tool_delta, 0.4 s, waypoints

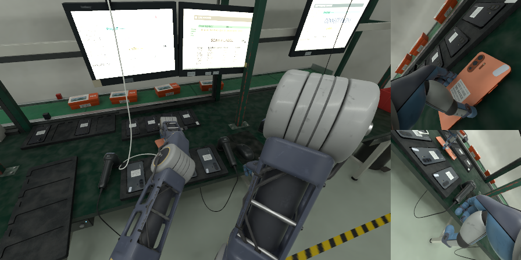R 213 581 428, 0 100 0, -30 0 95, 17, tips 14 19 91, 14 60 92, 5 37 62, -8 33 55. L -152 663 757, 4 100 2, 47 0 -89, 70, tips 13 0 105, 18 -83 106, 3 -82 105, -11 -83 103. Camera 1446, 0 61 79, 100 0 0

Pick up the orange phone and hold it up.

R500500500500500500499t500500500i500500500m500500499r500500500 L498506483500500504485t501470498i500517502m500511500r500504501
